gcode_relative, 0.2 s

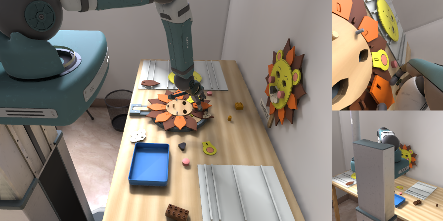R 455 436 36, 42 -8 -91, 21 98 1, 27, tips 17 18 107, 16 77 108, 6 44 65. Base. Camera 318 -428 695, -3 78 -62, 100 4 0

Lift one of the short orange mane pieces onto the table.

G91 G1 X0.0 Y-0.2 Z7.7 A0.0 B0.0 C0.0 S11.9
M100 (middle) 0.0 1.0 -1.5
